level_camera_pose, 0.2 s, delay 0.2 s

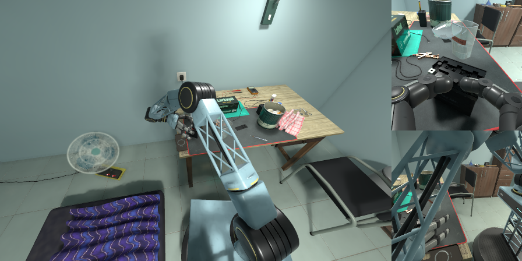R -25 654 649, 96 28 -3, -3 -2 -100, 10, tips 0 -18 158, 30 110 168, 0 15 160, -30 110 168. Base. Head 2 48. Camera 1496, 0 74 67, 100 0 0
R494664412596528497497498400010t500500500i500500500m500500500r500500500 B500500500 E500500

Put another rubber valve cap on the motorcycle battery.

R494660412592538496496498400014t500499500m500503501
